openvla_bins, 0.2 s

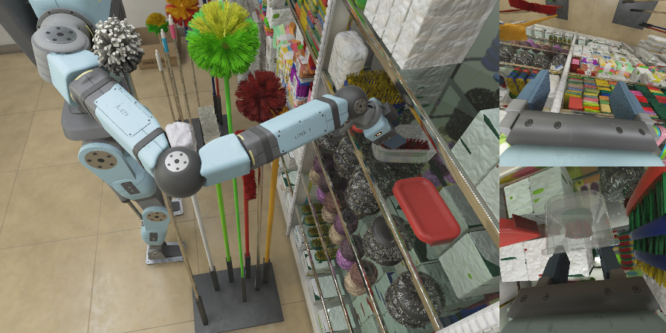R 358 -81 863, 78 35 52, -4 -80 60, 48. L -21 -567 851, 1 60 80, -17 -79 59, 94. Camera 1973, 0 -60 -80

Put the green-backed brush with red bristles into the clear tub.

128 128 128 128 128 128 159 128 128 128 128 128 128 255
